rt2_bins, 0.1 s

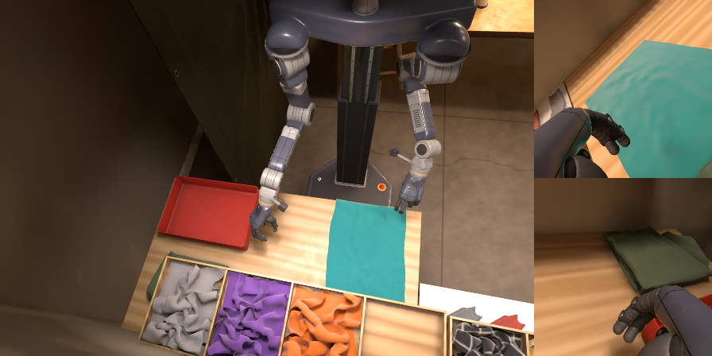R 502 -254 154, 21 28 -94, 73 -68 -4, 34, tips 15 22 124, 23 71 125, 6 71 125, -10 40 66, -21 39 60. L 272 215 102, 7 -2 -100, -97 22 -8, 59, tips 15 -10 125, 24 -85 125, 6 -84 125, -10 -40 66, -22 -39 59. Base. Camera 860 39 1436, -40 -24 -88, -22 96 -16

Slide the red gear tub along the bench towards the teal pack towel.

0 123 116 126 125 136 109 164 128 128 128 128 128 128 128 128 128 128 128 128 128 128 128 128 128 128 128 128 128 97 128 128 128 128 128 128 128 128 128 128 128 128 128 128 128 128 128 128
